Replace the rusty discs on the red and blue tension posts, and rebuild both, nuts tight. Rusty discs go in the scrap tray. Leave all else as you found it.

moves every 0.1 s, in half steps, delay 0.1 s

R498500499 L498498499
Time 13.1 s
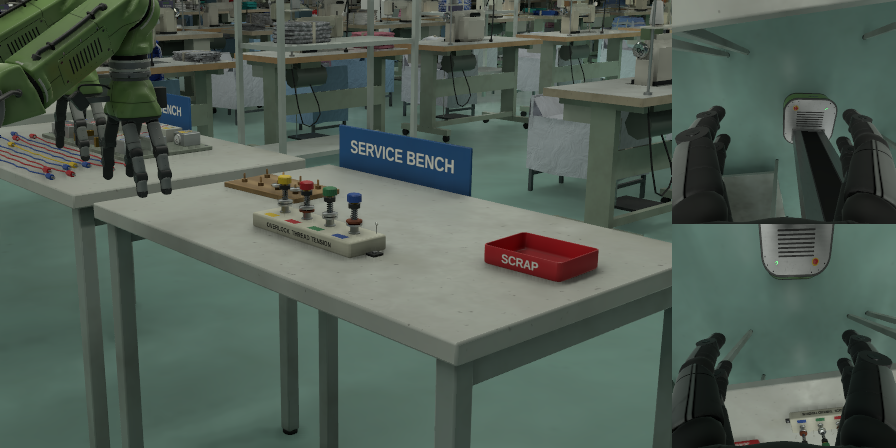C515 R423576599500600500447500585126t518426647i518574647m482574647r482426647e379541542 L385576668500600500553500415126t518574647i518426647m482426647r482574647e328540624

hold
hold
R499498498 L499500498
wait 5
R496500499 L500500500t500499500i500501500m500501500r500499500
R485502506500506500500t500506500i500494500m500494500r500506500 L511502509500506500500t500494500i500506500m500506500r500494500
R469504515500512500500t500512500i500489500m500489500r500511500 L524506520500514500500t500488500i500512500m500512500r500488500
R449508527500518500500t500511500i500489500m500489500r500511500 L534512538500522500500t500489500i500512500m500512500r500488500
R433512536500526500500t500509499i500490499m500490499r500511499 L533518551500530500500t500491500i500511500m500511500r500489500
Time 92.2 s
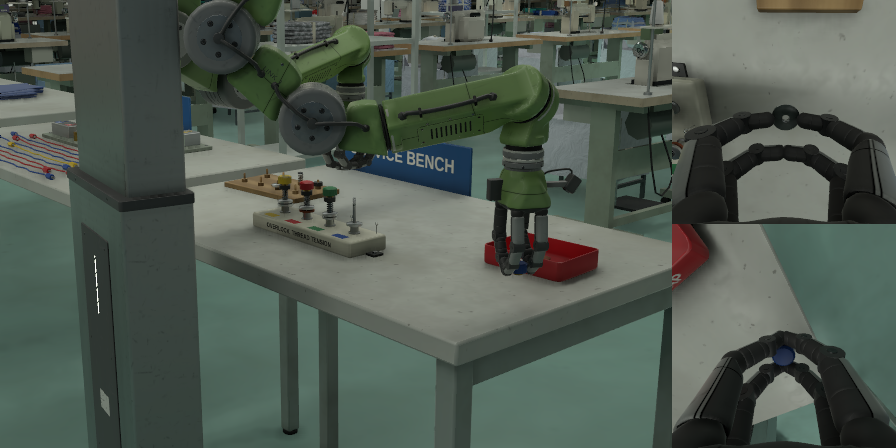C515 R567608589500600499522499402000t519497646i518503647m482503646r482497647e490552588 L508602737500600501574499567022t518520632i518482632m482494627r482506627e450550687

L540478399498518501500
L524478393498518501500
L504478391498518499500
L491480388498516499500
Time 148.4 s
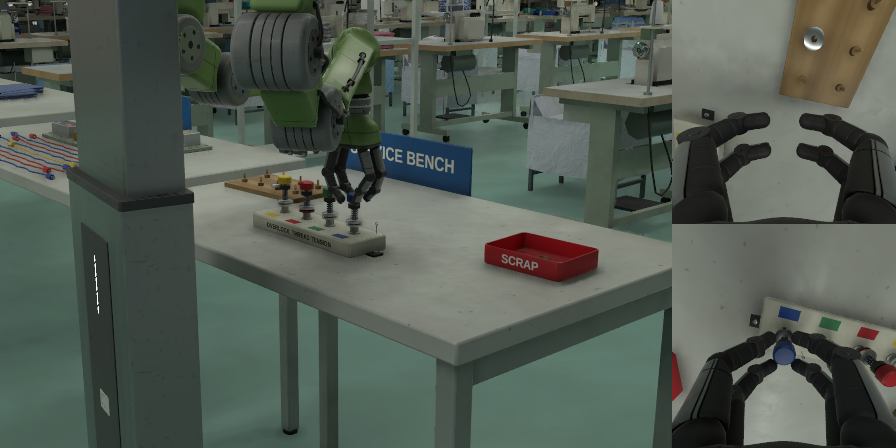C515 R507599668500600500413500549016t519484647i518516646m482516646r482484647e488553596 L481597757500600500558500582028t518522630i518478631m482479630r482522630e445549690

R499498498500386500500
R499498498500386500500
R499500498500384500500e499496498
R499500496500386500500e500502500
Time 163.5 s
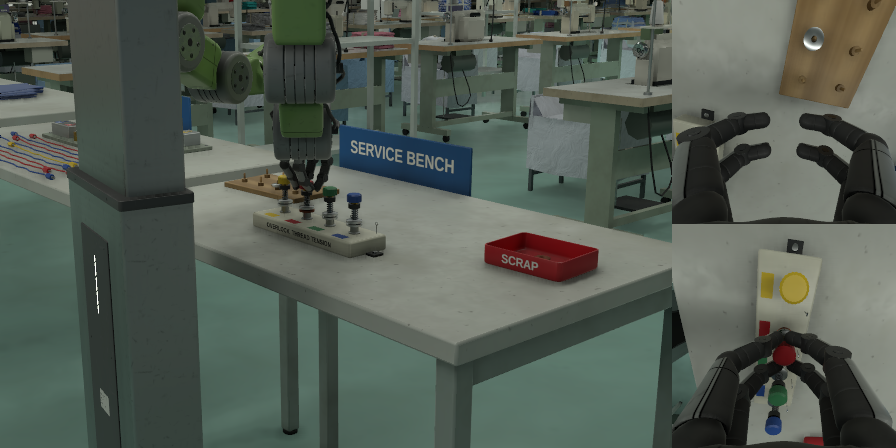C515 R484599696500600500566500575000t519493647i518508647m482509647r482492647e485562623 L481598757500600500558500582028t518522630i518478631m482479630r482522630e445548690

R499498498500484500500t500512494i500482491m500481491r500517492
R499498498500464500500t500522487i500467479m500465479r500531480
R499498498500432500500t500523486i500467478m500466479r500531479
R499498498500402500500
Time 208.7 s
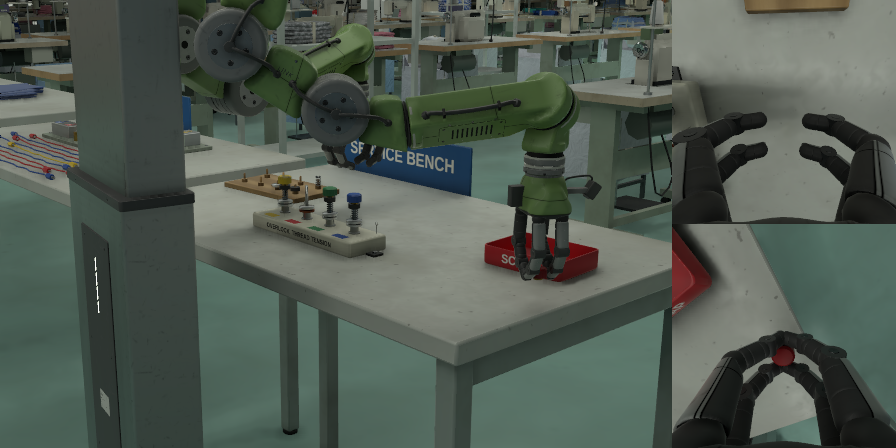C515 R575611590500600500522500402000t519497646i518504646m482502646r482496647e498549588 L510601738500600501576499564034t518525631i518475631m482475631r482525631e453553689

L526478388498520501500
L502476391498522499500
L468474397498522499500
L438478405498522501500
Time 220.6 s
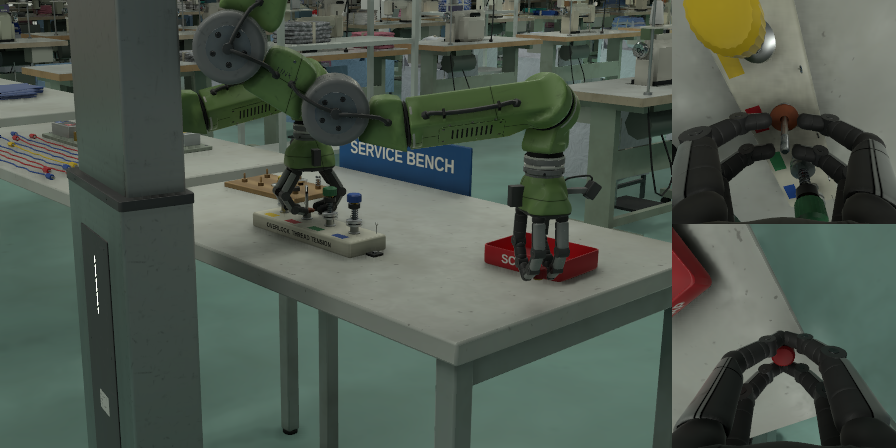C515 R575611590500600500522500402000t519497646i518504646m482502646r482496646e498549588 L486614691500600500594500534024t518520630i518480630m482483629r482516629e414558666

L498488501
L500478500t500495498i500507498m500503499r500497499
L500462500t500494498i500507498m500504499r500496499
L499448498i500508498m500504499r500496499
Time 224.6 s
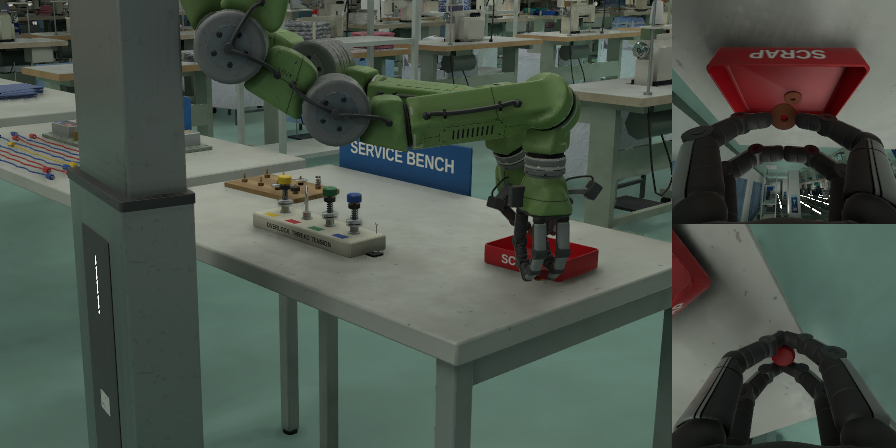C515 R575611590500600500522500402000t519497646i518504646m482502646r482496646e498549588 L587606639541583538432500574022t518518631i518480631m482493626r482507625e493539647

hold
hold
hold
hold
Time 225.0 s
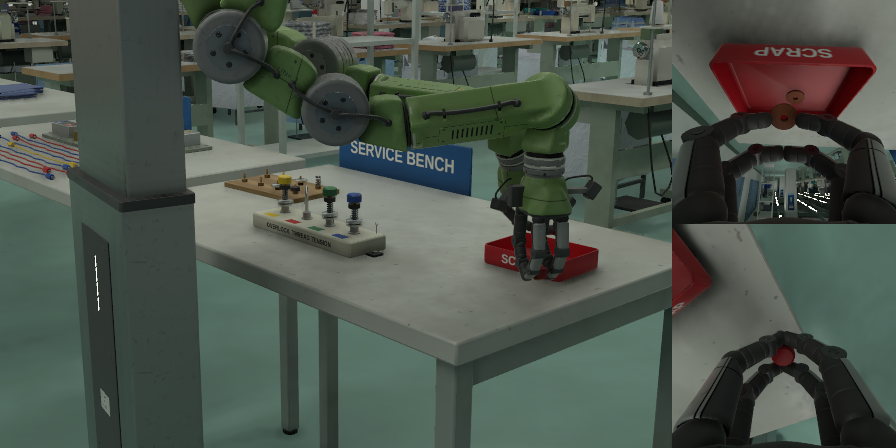C515 R575611590500600500522500402000t519497646i518504646m482502646r482496646e498549588 L587606639542583538432501573022t518518631i518480631m482493626r482507625e492539647

R498498501
L496498501
hold
hold
hold
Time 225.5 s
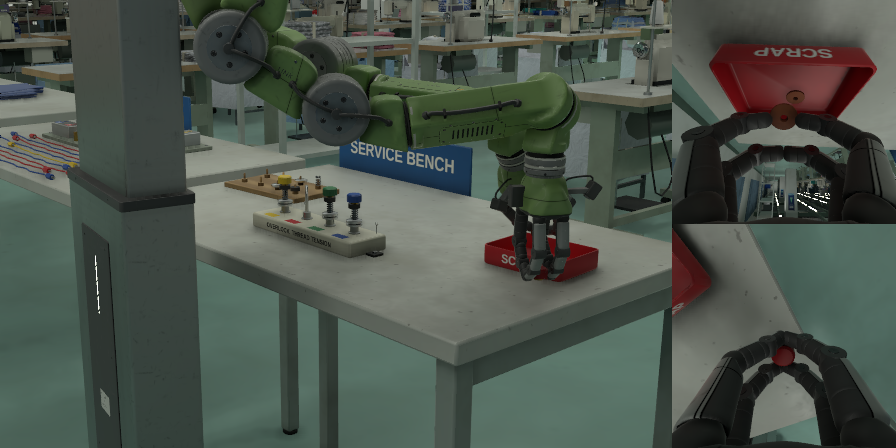C515 R575611590500600500522500402000t519497646i518504646m482502646r482496646e498549588 L587606639542583538432500573022t518518631i518480631m482493626r482507625e492539647

L498512501i500516493
L499530502
L497544503
L497548503t500492496i500512495m500501500r500499500
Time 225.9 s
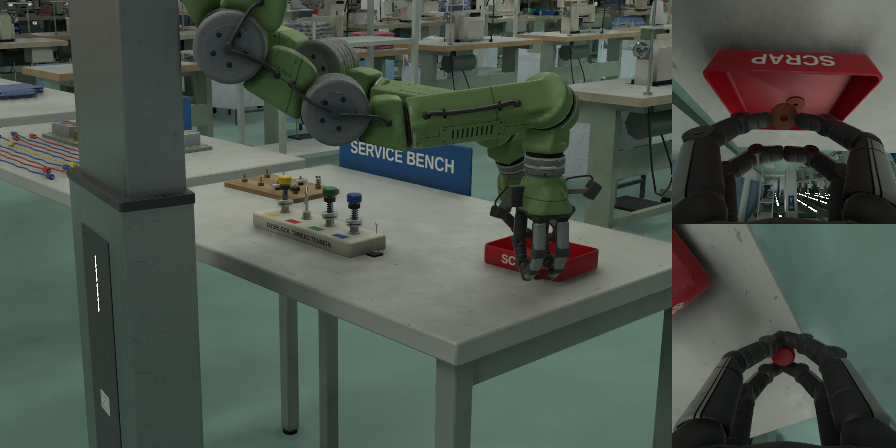C515 R575611590500600500522500402000t519497646i518504646m482502646r482496646e498549588 L588611639541583538432500573022t518518631i518480632m482493626r482507625e494540647

L496542501t500497499i500504498
L498526501500502500500t500501500i500500499m500499500r500501500
L498510501t500502500i500499500
L496502501t500503500i500497500m500498500r500502500
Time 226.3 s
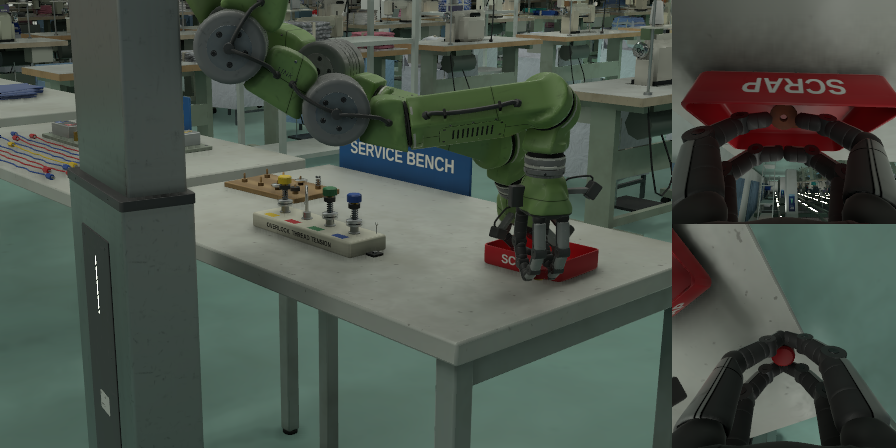C515 R575611590500600500522500402000t519497646i518504646m482502646r482496646e498549588 L588618639541583538432500574022t518519631i518480632m482492626r482508626e495540646

Lt500504500i500495500m500492501r500508501
Lt500504499i500495499m500488503r500512503
Lt500502499i500498499m500489503r500512504
Li500501499m500492503
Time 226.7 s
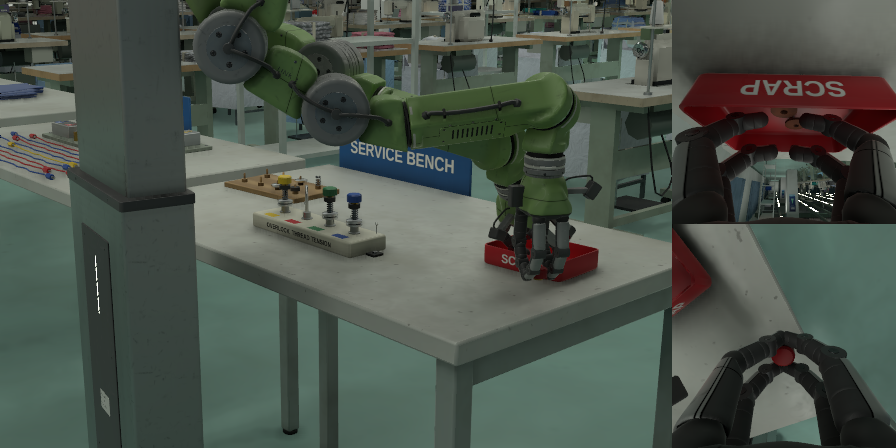C515 R575611590500600500522500402000t519497646i518504646m482502646r482496646e498549588 L587618639542583538432500574031t518523631i518476631m482482628r482518628e495541646

hold
L498494501r500502501
L498478501
L495460504t500501500i500499500m500497501r500503501
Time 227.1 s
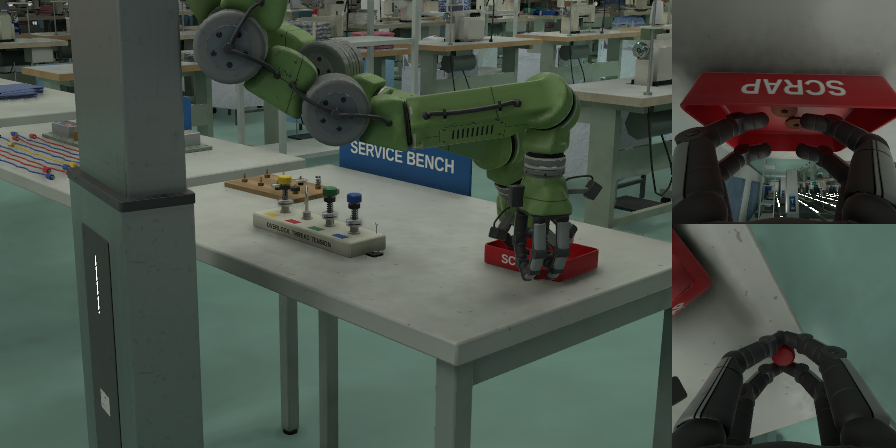C515 R575611590500600500522500402000t519497646i518504646m482502646r482496646e498549588 L588617639542583538432500574030t518523630i518477631m482479630r482521630e495540646

L483448519499504502500t500502500i500498500m500496501r500503501
L468446540497510503500r500503500
L450462566495516505500e429542558
L437482585496520507500e419550565
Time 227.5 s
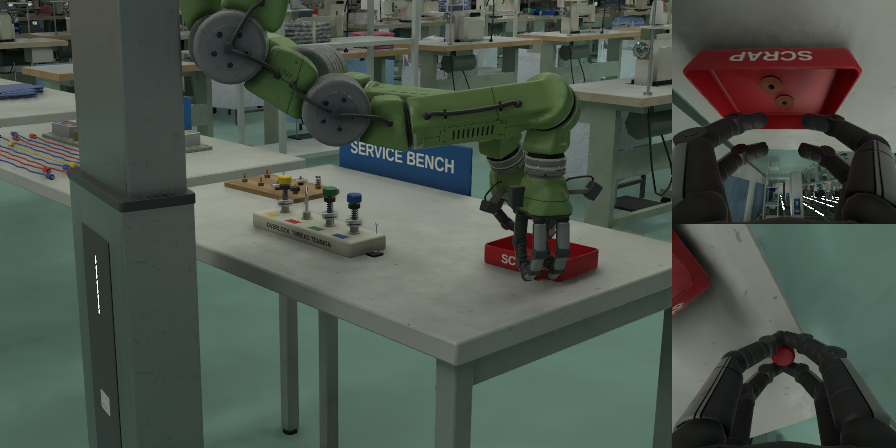C515 R575611590500600500522500402000t519497646i518504646m482502646r482496646e498549588 L584607644542584534436501577033t518525630i518475631m482475631r482524631e488543651

L431496594496524509500
L431502594494524510500
L431502594494524510500
L431502593496524509500
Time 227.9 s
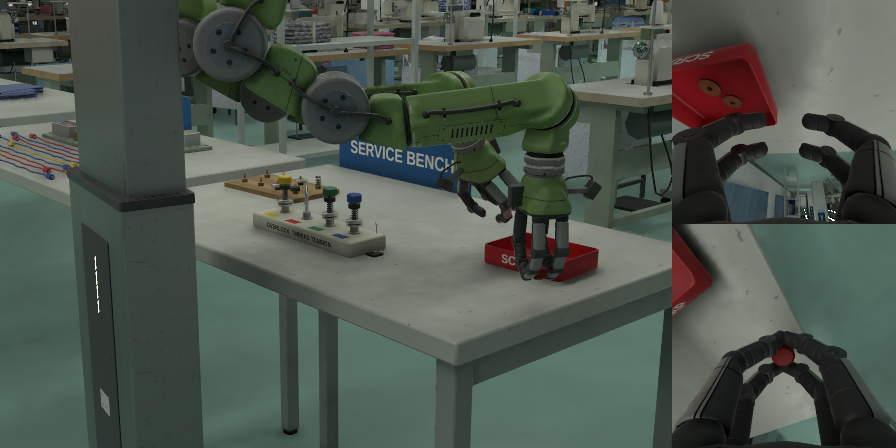C515 R575611590500600500522500402000t519497646i518504646m482502646r482496646e498548588 L568607666541588522452501588034t518525630i518475631m482475631r482525630e467553667

L432502590496524509500
L431502593496524509500
L431500593497524511500
L430502591499524511500
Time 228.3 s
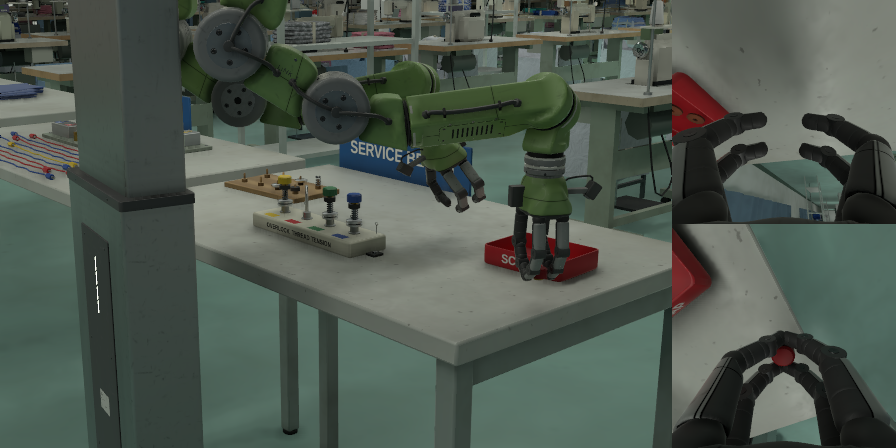C515 R575611590500600500522500402000t519497646i518504646m482502646r482496646e498548588 L554607685539591512469501595034t518525630i518475631m482475631r482525630e453556674

L432502590499524511500
L432502590499524511500
L432500590499524511500
L430500591499524513500
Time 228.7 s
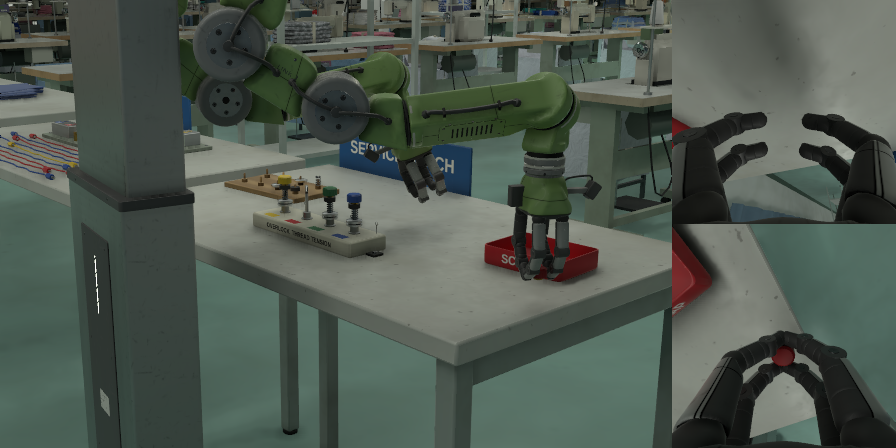C515 R575611590500600500522500402000t519497646i518504646m482502646r482496646e498548588 L542608701534594505484501599034t518525630i518475631m482475631r482525630e447556676

L430500591501524512500
L430502591501524512500
L430502591501524512500
L430500589501524512500
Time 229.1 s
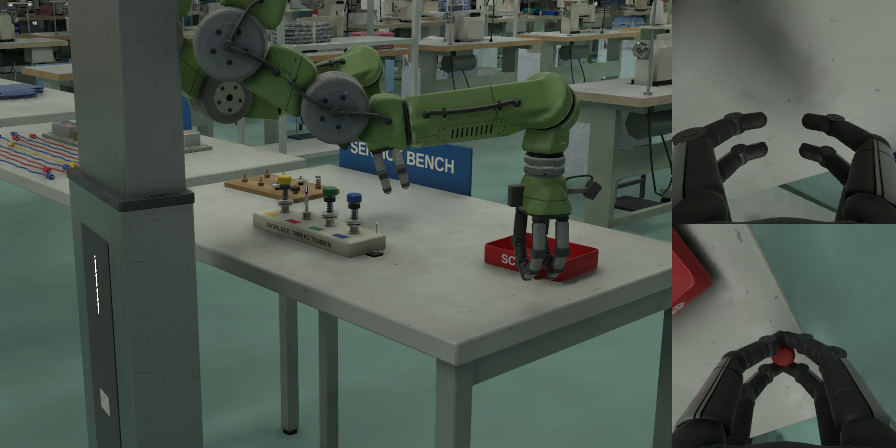C515 R575611590500600500522500402000t519497646i518504646m482502646r482496646e498548588 L526608722526597499504500600034t518525630i518475631m482475631r482525630e446555680

L427500587501524512500
L425500586503524512500
L422502583503524512500
L419502579503522512500
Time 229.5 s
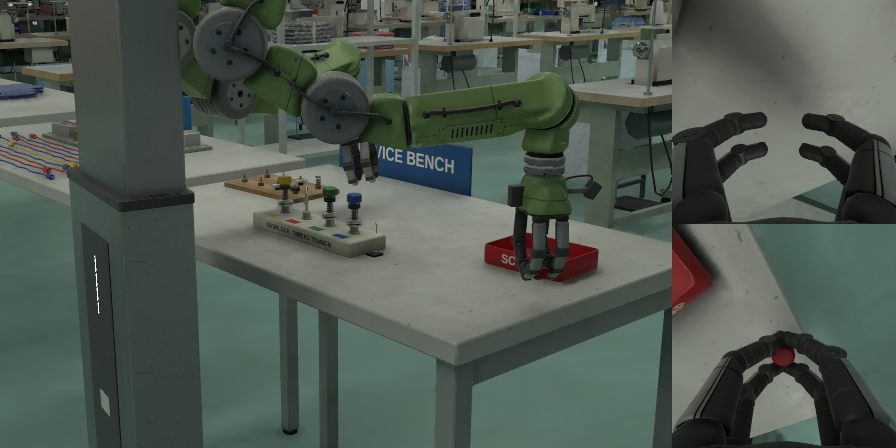C515 R575611590500600500522500402000t519497646i518504646m482502646r482496646e498548588 L510608740518598496522500598034t518525630i518475631m482475631r482525630e447554686

L416500578505524511500
L414500577506524513500
L414500577506524513500
L413502575506524513500
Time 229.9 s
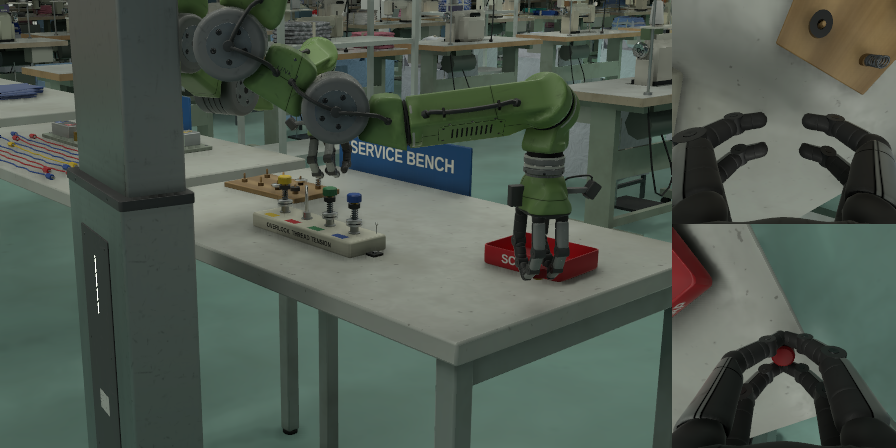C515 R575611590500600500522500402000t519497646i518504646m482502646r482496646e498548588 L493609757510599495538500592034t518525630i518475631m482475631r482525630e448553693

L413500575507524510500
L416500572507522510500
L427500564507520509500
L438502553507518509500
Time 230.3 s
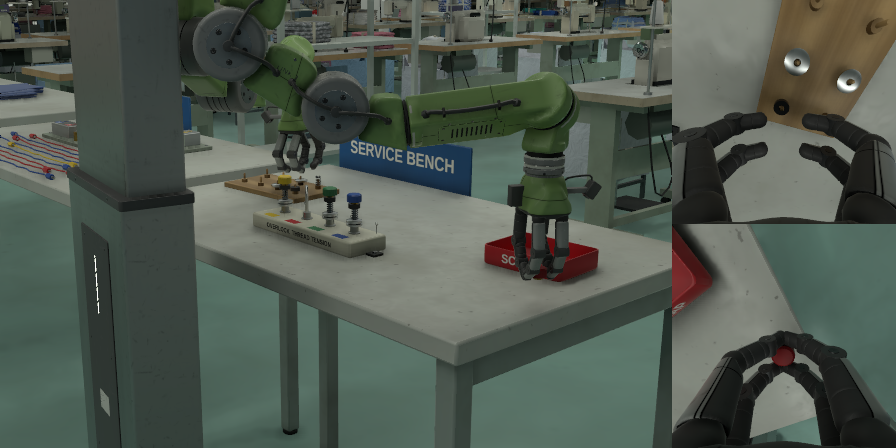C515 R575611591500600500522500402000t519497646i518504646m482502646r482496646e498548588 L475609772503600498553500585034t518525630i518475631m482475631r482525630e447553701

L458506535504512507500
L474508520503506503500
L490506509502502501500
hold
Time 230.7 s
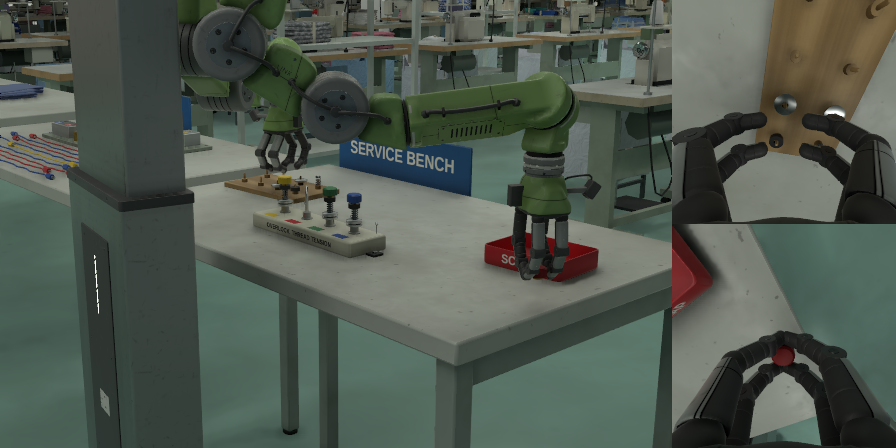C515 R575611591500600500522500402000t519497646i518504646m482502646r482496646e498548588 L469611778501600499558500582034t518525630i518475631m482475631r482525630e446554704

hold
hold
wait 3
L499500496
hold
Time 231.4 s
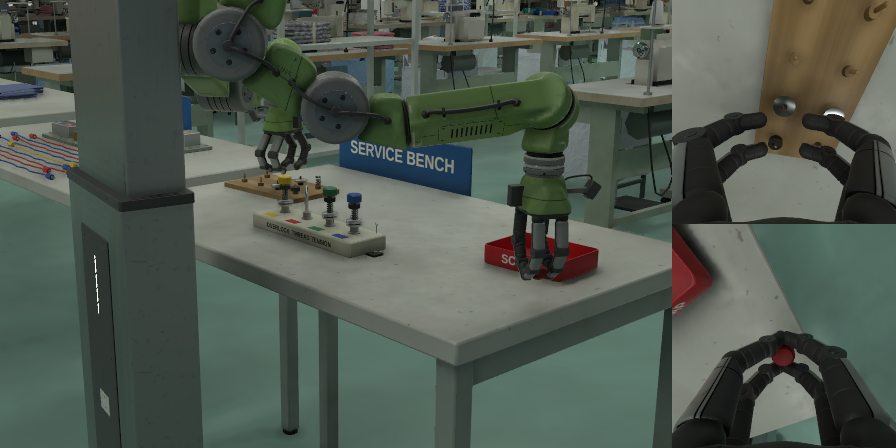C515 R575611591500600500522500402000t519497646i518504646m482502646r482496646e498548588 L469611778500600500558500582034t518525630i518475631m482475631r482525630e446554704

hold
L499498498
hold
L499510498
L499530498
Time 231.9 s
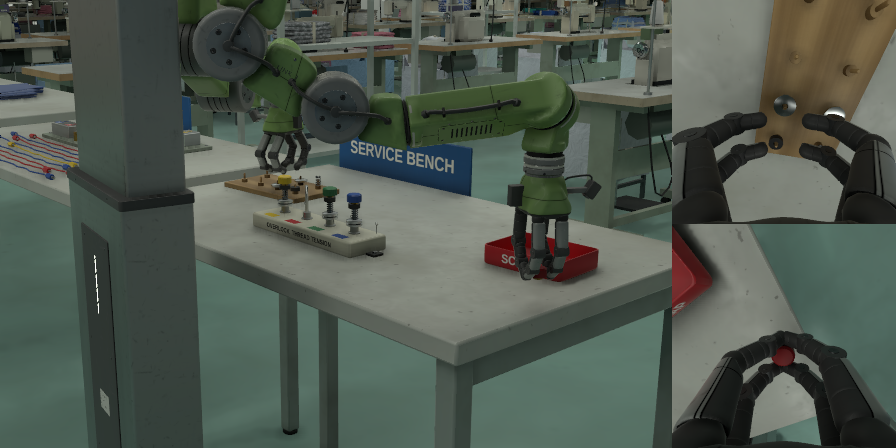C515 R575611591500600500522500402000t519497646i518504646m482502646r482496647e498548588 L469612777500600500558500582034t518525630i518475631m482475631r482525630e446554704

L498540499500502500500
L498540499
L498528501t500493500i500506500m500506500r500495500
L499514498i500511500m500511500r500489500
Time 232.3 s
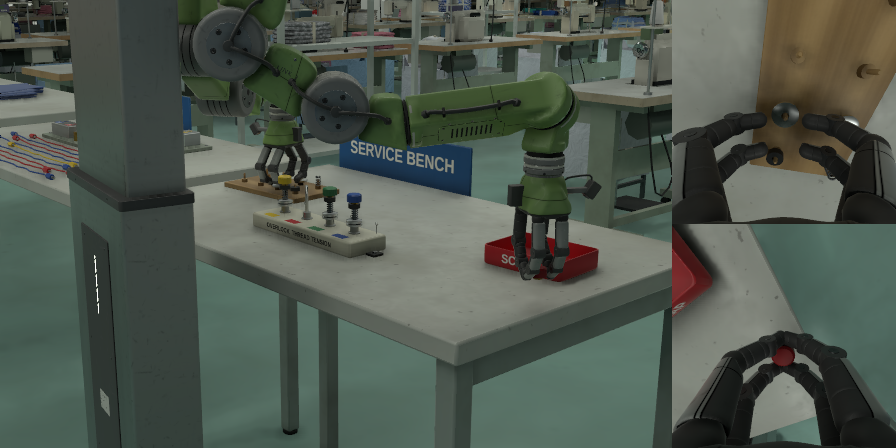C515 R575611591500600500522500402000t519497646i518504646m482502646r482496647e498548588 L469619778500600499559500581033t518525630i518475631m482475631r482525630e446556704

Li500507500m500507500
L499500498t500503500i500500499m500506500r500495500
Lt500501499i500503498m500502499r500499499
Lt500498498i500507497m500505497r500497498
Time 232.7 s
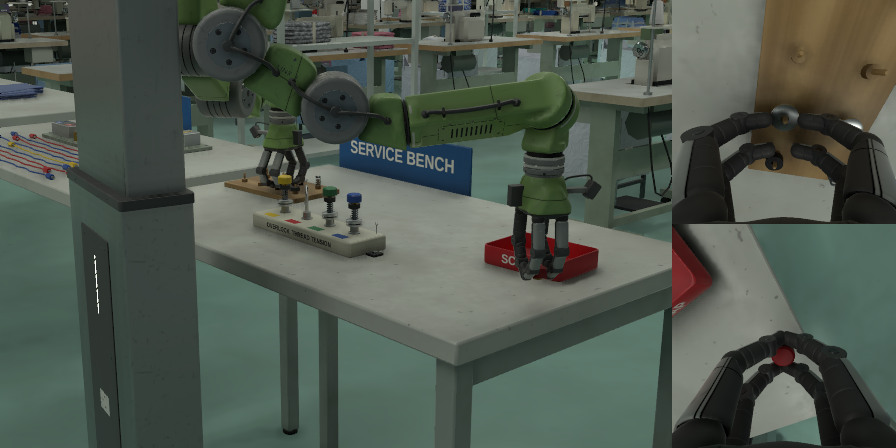C515 R575611590500600500522500402000t519497646i518504646m482502646r482496647e498548588 L469620777500600500559500581025t518521631i518480631m482484631r482515630e446557704

Li500506498
Lt500496499i500507498m500505498r500496498
Lt500496499
L498498499
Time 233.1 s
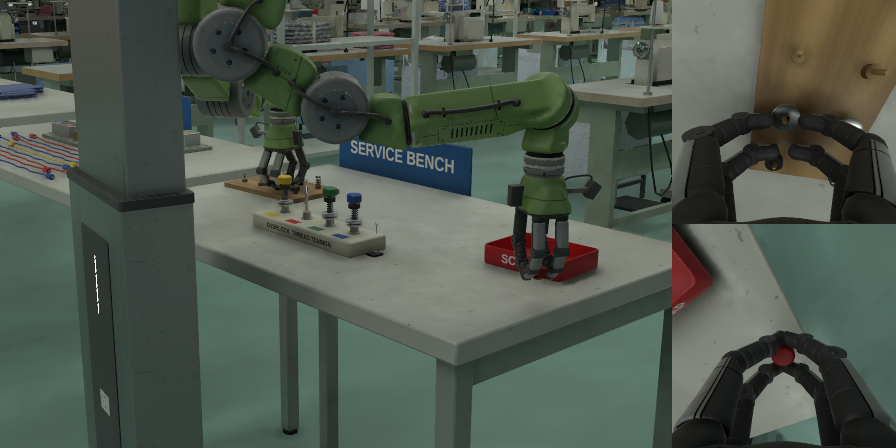C515 R575611591500600500522500402000t519497646i518504646m482502646r482496647e498548588 L469620778500600500559500581023t518521630i518482630m482489628r482512628e446557704

L498496499r500499500
L499482498
L499462498
L507448488500502500500t500492497i500509497m500503499r500496499
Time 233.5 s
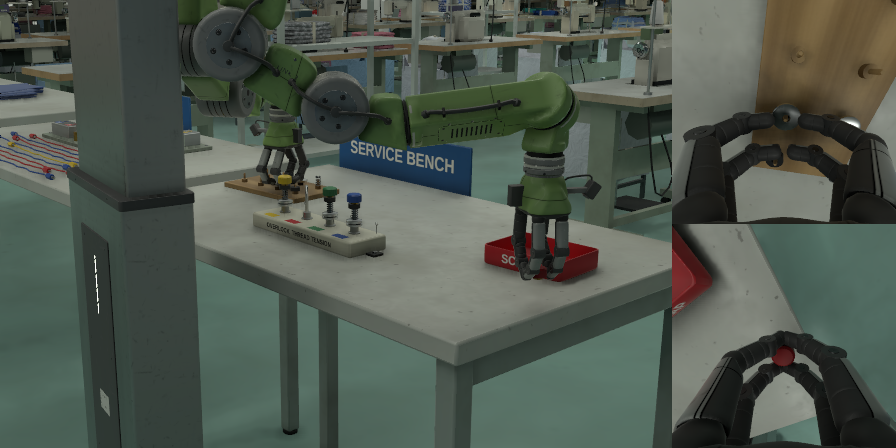C515 R575611591500600500522500402000t519497646i518504646m482502646r482496646e498548588 L469616777500600500559500581022t518521631i518482631m482490628r482511628e446556704

L524446468500506500500i500510497m500504499r500495499
L543454446500510500500t500491496i500512495m500505498r500495498
L558466427500512500500
L566476417498514501500t500491496i500515493m500504499r500497499
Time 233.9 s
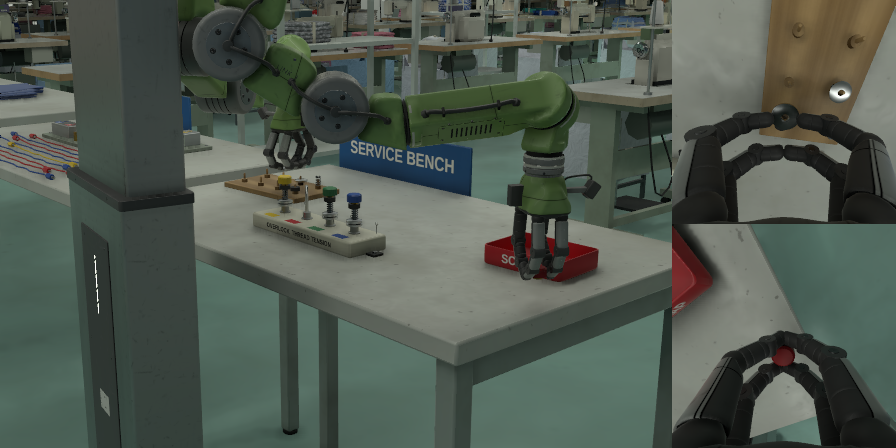C515 R575611591500600500522500402000t519497646i518504646m482502646r482496647e498548588 L477607768500600501563499577022t518520631i518482632m482493627r482507627e447554697

L569480414498516501500t500490495i500516492m500504498r500496498
L567482414498516499500
L567482414498516499500e503500466
L567482414498516499500
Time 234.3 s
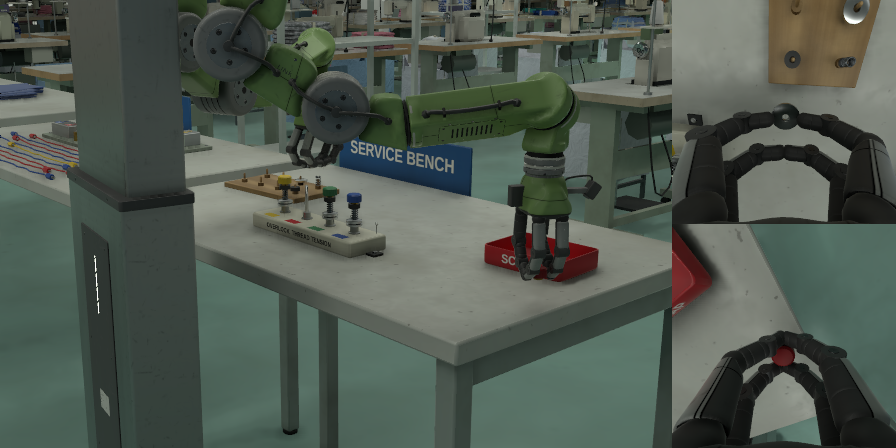C515 R575611590500600500522500402000t519497646i518504646m482502646r482496647e498548588 L490604752500600500571500571022t518520632i518482632m482494627r482507627e447553690

L570482416500516500500
L570482416500516500500
L569482414498516499500
L562480412498518499500
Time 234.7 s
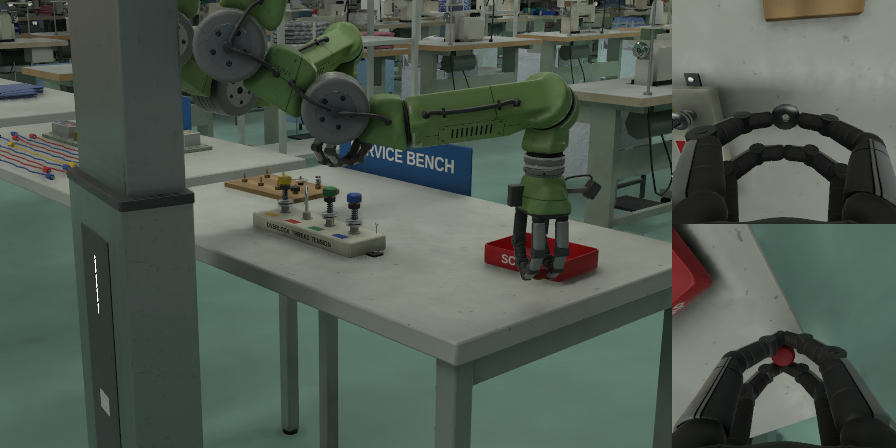C515 R575611590500600500522500402000t519497646i518504646m482502646r482496647e498549588 L504600735500600501578500562022t518520632i518482632m482494627r482507627e448553684

L555480407498518499500
L526478403498518499500
L485478404498520499500
L450480410498520501500
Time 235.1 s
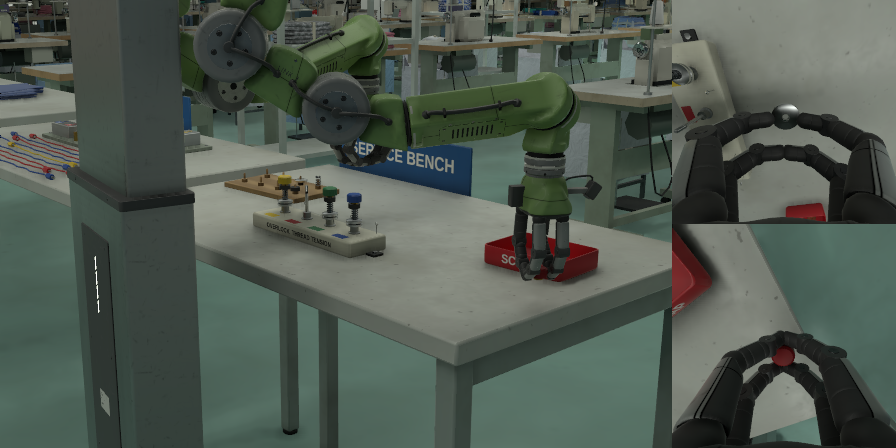C515 R575611591500600500522500402000t519497646i518504646m482502646r482496647e498549588 L512595715500600501586500551022t518520632i518482632m482494627r482507627e447550680

L426482421498518501500
L413488429498516501500
L410494434498516501500
L421508441498514501500
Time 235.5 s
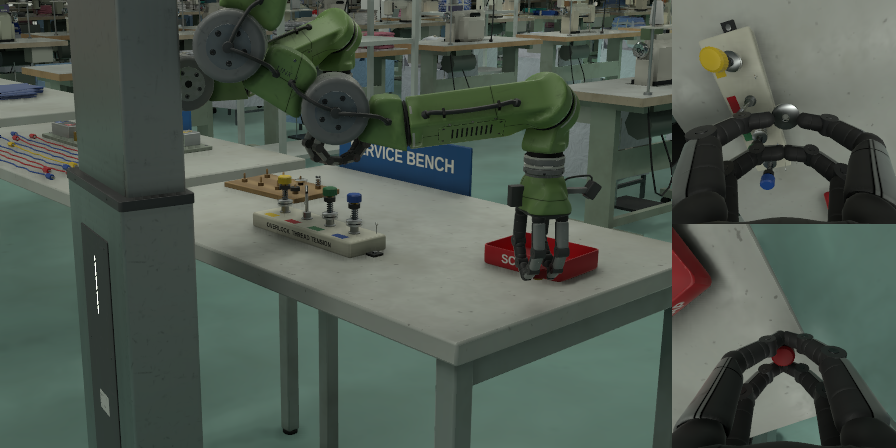C515 R575611590500600500522500402000t519497646i518504646m482502646r482496647e498549588 L495592697501600501592499539022t518520632i518482632m482494627r482507627e425548669

L439522455498510501500
L461532472499506502500
L482532487
L495524497498502501500
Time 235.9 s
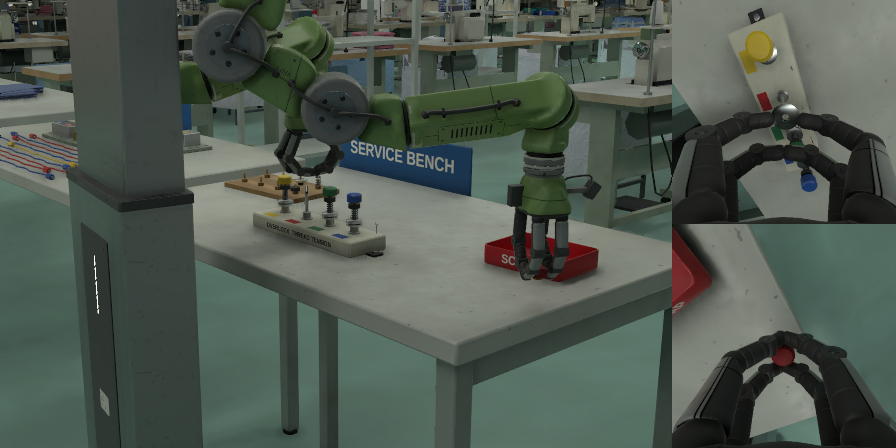C515 R575611590500600500522500402000t519497646i518504646m482502646r482496647e498549588 L486597691500600501594500534022t518520632i518482632m482494627r482507627e414548666

hold
hold
hold
hold
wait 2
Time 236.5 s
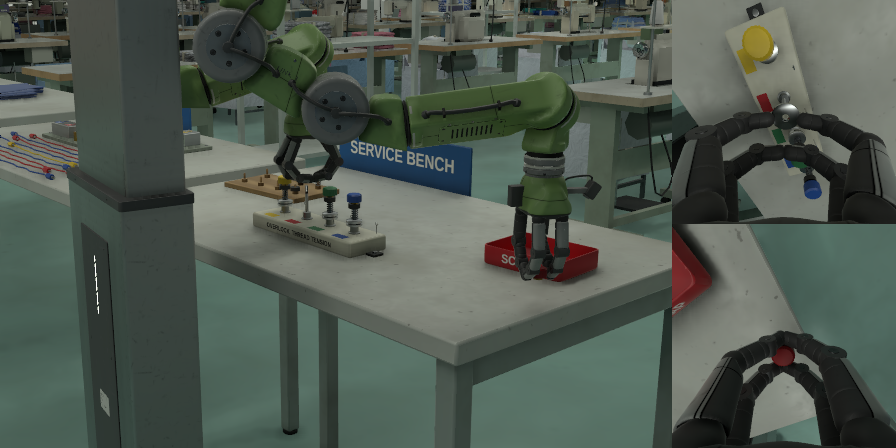C515 R575611590500600500522500402000t519497646i518504646m482502646r482496647e498549588 L486599691500600500594500533022t518520632i518482632m482494627r482507627e414549666

L498500501
hold
hold
L498500499
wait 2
L496502501
L496504501
Re500498500 L496506499e500514500
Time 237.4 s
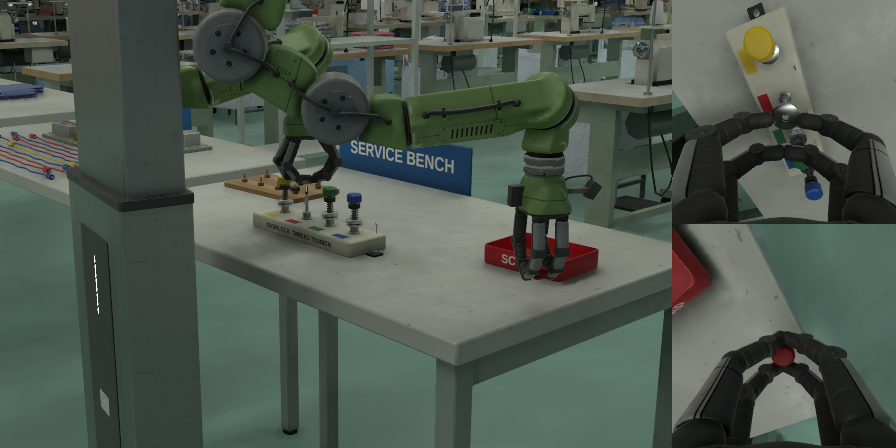C515 R575611590500600500522500402000t519497646i518504646m482502646r482496647e498549588 L486599691500600500594500533022t518520632i518482632m482494627r482507627e414549666

Re500496500 L498508499e500518500
L498510501
L498512501
L498524501
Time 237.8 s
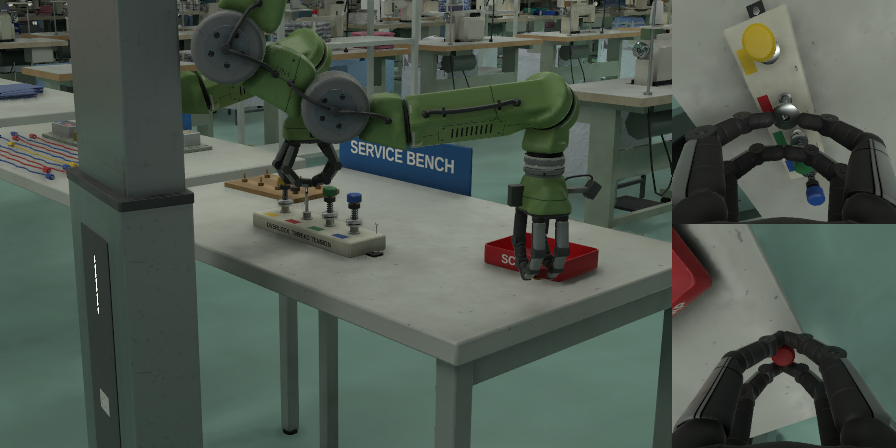C515 R575611590500600500522500402000t519497646i518504646m482502646r482496647e498548588 L486602691500600500594500533022t518520632i518482632m482494627r482507627e414552666

L498536501
L498542501
L498544501t500492495i500512494
L498538501t500497498i500504498m500501499r500499499
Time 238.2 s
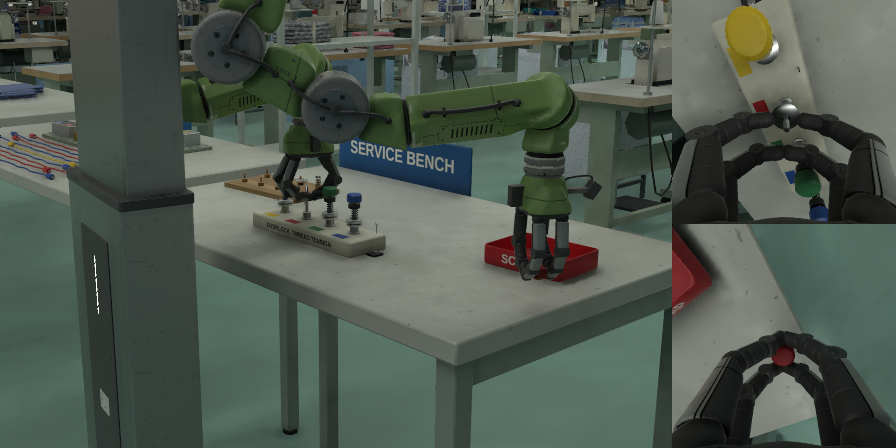C515 R575611590500600500522500402000t519497646i518504646m482502646r482496647e498548588 L486610691500600500594500533022t518520632i518482632m482494627r482507627e413555665

L498526499t500501500i500499500m500499500r500501500
L498512499t500502500
Lt500502500i500497500m500498500r500502500
Lt500503500i500496500m500497500r500503500
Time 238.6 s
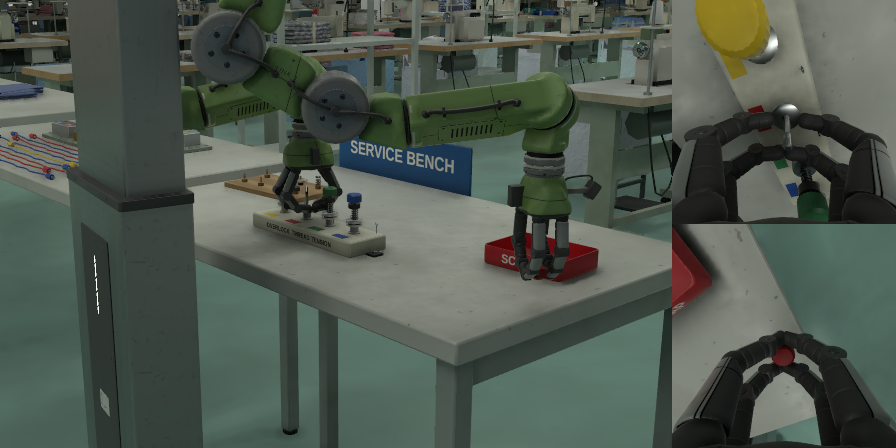C515 R575611590500600500522500402000t519497646i518504646m482502646r482496647e498548588 L485613691500600500594500533023t518521632i518482632m482493627r482508627e413556665

Lt500504499i500494499m500490501r500510501
Lt500503499i500496499m500487502r500512502
Lt500500499i500498499m500489503r500510503
Lt500498500i500500499m500493502r500506502
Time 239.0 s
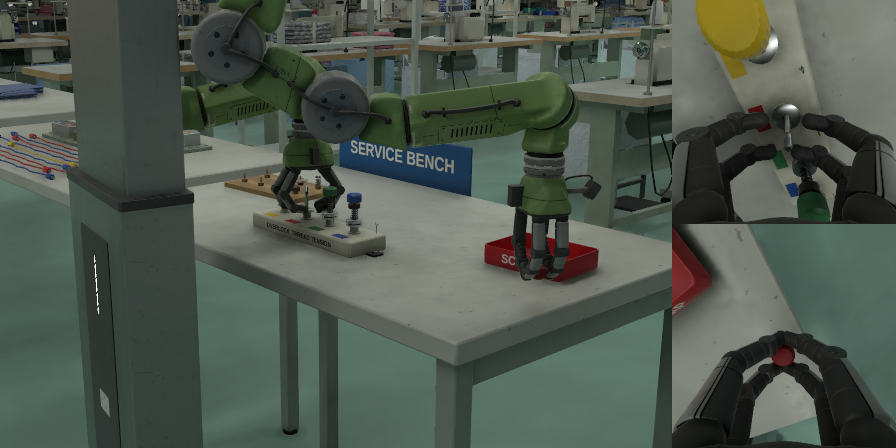C515 R575611590500600500522500402000t519497646i518504646m482502646r482496647e498548588 L485613691500600500594500533032t518525631i518477631m482481629r482519629e413556665

Re500488500 L498498501e500488500
L498480501i500501500m500498501r500502501e502488501
L500458500e505494503
L500438500e509500504
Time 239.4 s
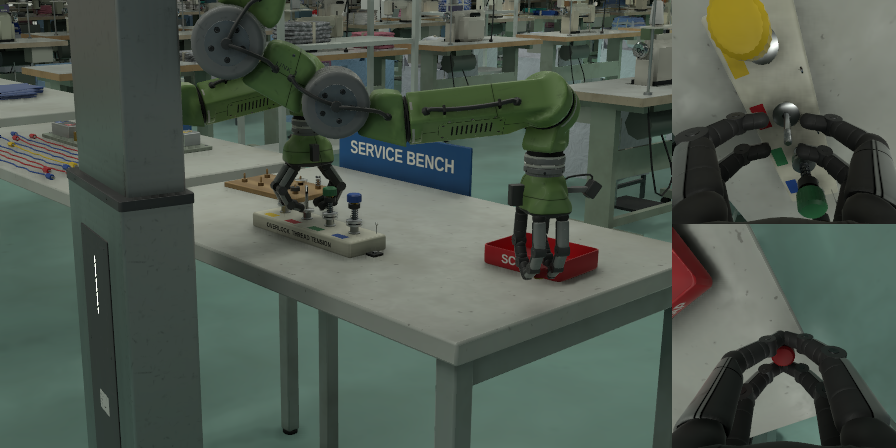C515 R575611590500600500522500402000t519497646i518504646m482502646r482496647e498547588 L486609691500600500594500533030t518523631i518477631m482478630r482522630e413555665

L501426502t500502500i500498500m500497500r500503500e514494504
L512426511500496500500
L529434523500494500500
L554460543499490502500
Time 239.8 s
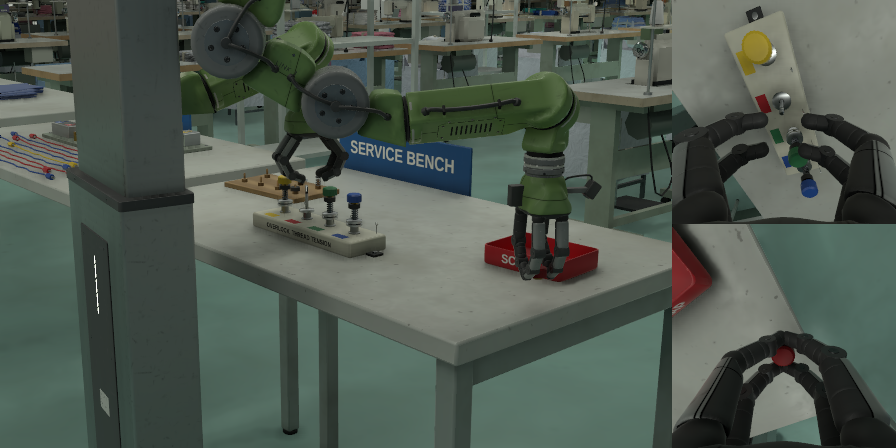C515 R575611590500600500522500402000t519497646i518504646m482502646r482496647e498546588 L488595693501600500594499535033t518525631i518476631m482475631r482524631e419552667

L577484559499486502500
L588500568500484500500
L587508573502484499500
L571514582501484498500
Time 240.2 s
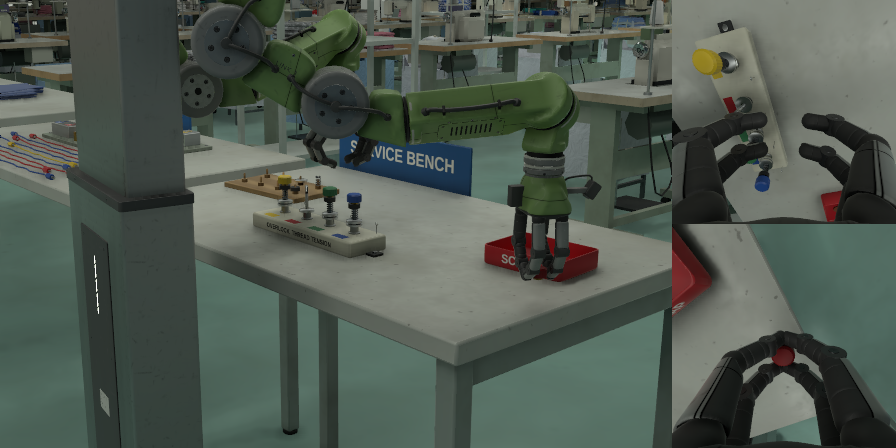C515 R575611590500600500522500402000t519497646i518504646m482502646r482496647e498546588 L506594707499600499589501545033t518525631i518475631m482475631r482525631e439552675

L549518590501482498500
L513520598501482498500
L486520604501482498500
L470520606502482499500
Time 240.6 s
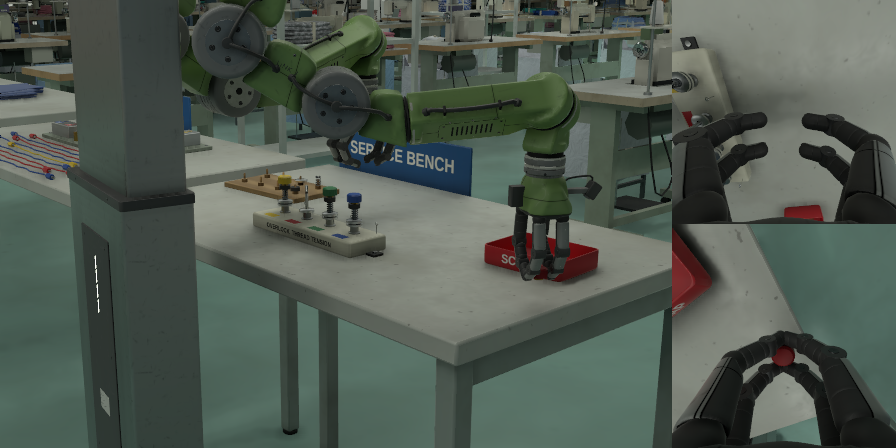C515 R575611590500600500522500402000t519497646i518504646m482502646r482496647e498546588 L511598727500600499583501556033t518525631i518475631m482475631r482525631e450553684

L461522605502482499500
L454520602504482499500
L452520601504484499500
L449518600502484499500
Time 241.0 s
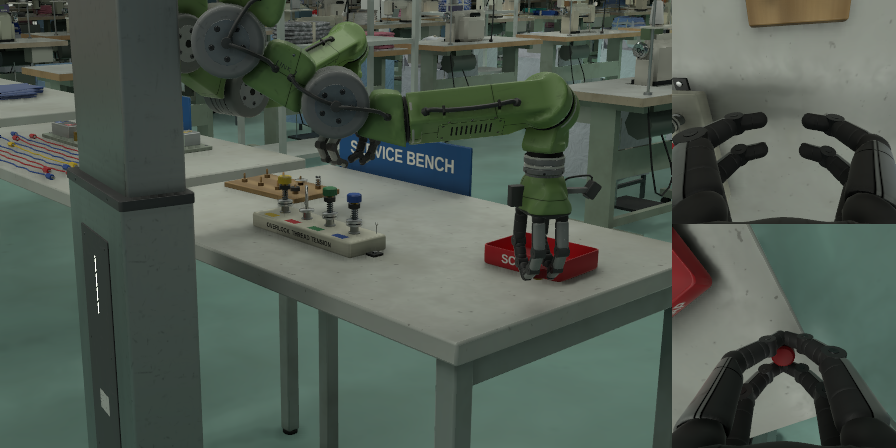C515 R575611590500600500522500402000t519497646i518504646m482502646r482496647e498546588 L503602748500600499575501566033t518525631i518475631m482475631r482525631e453554692

L447518598502484499500
L445518599502484499500
L447520598502484501500
L446518596502484501500
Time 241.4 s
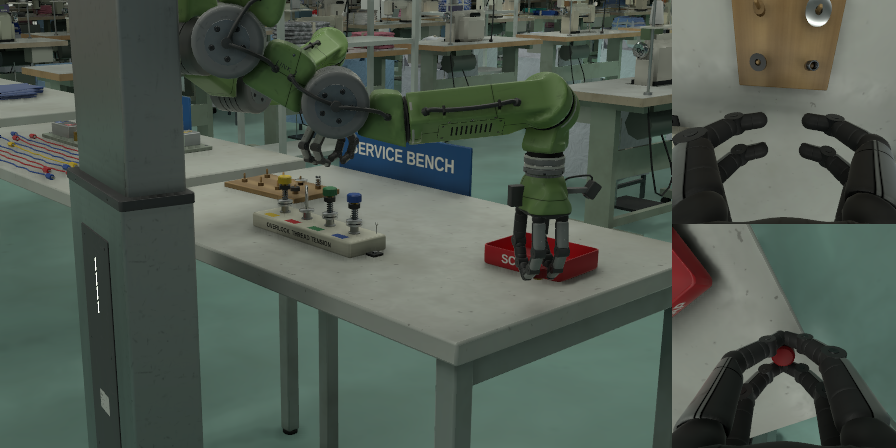C515 R575611591500600500522500402000t519497646i518504646m482502646r482496647e498546588 L492605769500600499567501574033t518525631i518475631m482475631r482525631e454553704

L450518593504486499500
L455516582504488499500
L462514565502490501500
L475514543502492501500
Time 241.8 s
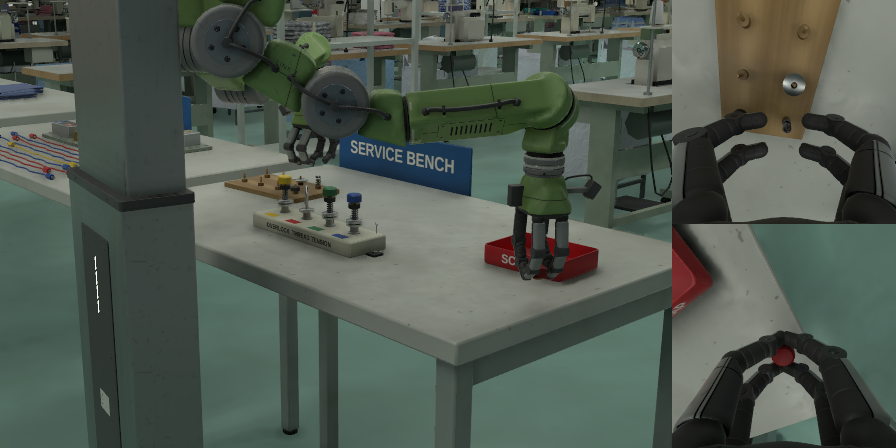C515 R575611591500600500522500402000t519497646i518504646m482502646r482496647e498546588 L484609786500600499560501580033t518525631i518475631m482475631r482525631e454551716

L484514525
L493510510
hold
hold
